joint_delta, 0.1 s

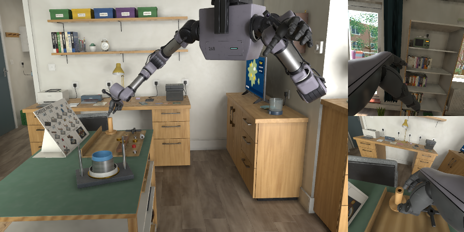R joints -33 60 76 25 -74 167, 150 -798 167, 18 -39 -90, -89 -46 2, 42, tips 15 18 125, 23 76 126, 5 76 125, -11 41 66, -27 38 59. L joints 19 38 126 2 -74 80, 566 430 598, 79 -15 -59, -46 -78 -42, 96, tips 15 12 123, 26 -105 124, 5 -106 125, -16 -106 122, -40 -102 103. Torso joints 803. Base. Camera 1411 705 607, -77 -59 -24, -61 80 -2

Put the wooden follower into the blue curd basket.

R540482409514536462501t500500500i500500500m500500500r500500500l500500500 L501500499499500499500 B500500500
